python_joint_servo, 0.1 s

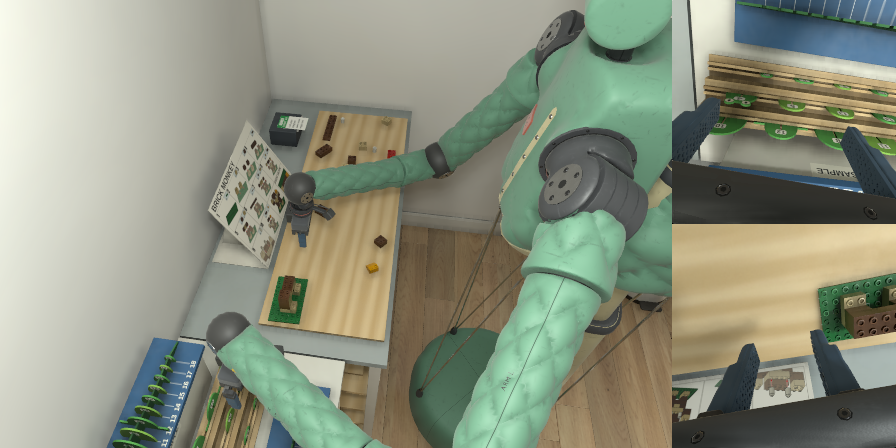R joints 24 13 -41 98 26 -107 37, 681 -6 926, 0 0 -100, -13 99 0, 48. L joints 31 65 -44 106 67 -86 32, 671 495 1028, 0 0 -100, 0 100 0, 110. Torso joints 945. Base. Camera 358 891 2112, 16 -62 -77, -97 -23 -1
right.servo_j([0.418, 0.219, -0.713, 1.717, 0.447, -1.873, 0.637])
right.gripper.move(0.048)
left.servo_j([0.542, 1.141, -0.775, 1.842, 1.163, -1.493, 0.554])
left.gripper.move(0.110)
torso.move(0.945)
base.move(0.000, 0.000, 0.000)

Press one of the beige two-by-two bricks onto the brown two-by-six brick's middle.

right.servo_j([0.384, 0.299, -0.671, 1.765, 0.483, -1.860, 0.592])
